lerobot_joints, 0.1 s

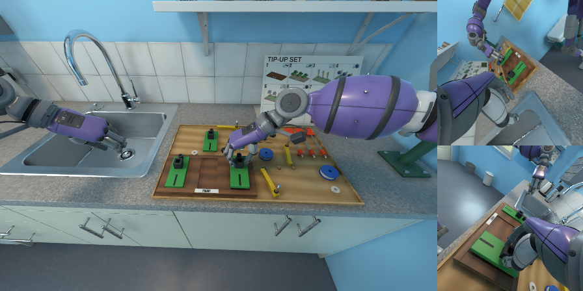R joints 120 43 -105 102 118 -48 -44, 465 -52 63, -1 1 -100, 0 100 1, 21, tips 16 28 124, 24 64 126, 6 64 125, -10 43 56. L joints 68 81 -36 102 116 -70 -82, 460 333 117, 34 0 -94, -1 100 -1, 33, tips 15 -23 124, 24 -71 126, 7 -71 125, -10 -40 66. Torso joints 444. Base. Head 2 44. Camera 163 3 422, 72 3 -69, 4 -100 0
{"right_j1.pos": 120.0, "right_j2.pos": 42.7, "right_j3.pos": -104.9, "right_j4.pos": 101.7, "right_j5.pos": 117.8, "right_j6.pos": -48.4, "right_j7.pos": -43.9, "right_grip.pos": 22, "right_thumb_x.pos": 15.5, "right_thumb_y.pos": 28.1, "right_thumb_z.pos": 124.1, "right_index_x.pos": 24.1, "right_index_y.pos": 64.1, "right_index_z.pos": 125.6, "right_middle_x.pos": 6.3, "right_middle_y.pos": 63.9, "right_middle_z.pos": 125.1, "right_ring_x.pos": -10.0, "right_ring_y.pos": 43.5, "right_ring_z.pos": 55.5, "left_j1.pos": 67.8, "left_j2.pos": 80.6, "left_j3.pos": -36.4, "left_j4.pos": 102.1, "left_j5.pos": 116.2, "left_j6.pos": -70.1, "left_j7.pos": -81.6, "left_grip.pos": 34, "left_thumb_x.pos": 15.1, "left_thumb_y.pos": -23.0, "left_thumb_z.pos": 124.2, "left_index_x.pos": 23.9, "left_index_y.pos": -71.0, "left_index_z.pos": 125.8, "left_middle_x.pos": 6.5, "left_middle_y.pos": -71.1, "left_middle_z.pos": 125.3, "left_ring_x.pos": -9.9, "left_ring_y.pos": -39.9, "left_ring_z.pos": 65.7, "t1.pos": 443.7, "forward.pos": 0.0, "left.pos": 0.0, "turn_left.pos": 0.0, "pan.pos": 2.0, "tilt.pos": 43.9}

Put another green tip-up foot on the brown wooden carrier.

{"right_j1.pos": 119.5, "right_j2.pos": 42.6, "right_j3.pos": -105.0, "right_j4.pos": 101.6, "right_j5.pos": 117.5, "right_j6.pos": -48.0, "right_j7.pos": -43.8, "right_grip.pos": 7, "right_thumb_x.pos": 17.2, "right_thumb_y.pos": 45.6, "right_thumb_z.pos": 119.2, "right_index_x.pos": 22.7, "right_index_y.pos": 55.3, "right_index_z.pos": 123.1, "right_middle_x.pos": 6.2, "right_middle_y.pos": 55.1, "right_middle_z.pos": 122.1, "right_ring_x.pos": -10.0, "right_ring_y.pos": 43.5, "right_ring_z.pos": 55.4, "left_j1.pos": 67.8, "left_j2.pos": 80.6, "left_j3.pos": -36.4, "left_j4.pos": 102.1, "left_j5.pos": 116.2, "left_j6.pos": -70.1, "left_j7.pos": -81.6, "left_grip.pos": 34, "left_thumb_x.pos": 15.3, "left_thumb_y.pos": -23.5, "left_thumb_z.pos": 124.3, "left_index_x.pos": 23.9, "left_index_y.pos": -70.2, "left_index_z.pos": 125.8, "left_middle_x.pos": 6.5, "left_middle_y.pos": -71.1, "left_middle_z.pos": 125.2, "left_ring_x.pos": -9.9, "left_ring_y.pos": -40.6, "left_ring_z.pos": 65.1, "t1.pos": 443.7, "forward.pos": 0.0, "left.pos": -0.1, "turn_left.pos": 0.0, "pan.pos": 2.0, "tilt.pos": 43.9}
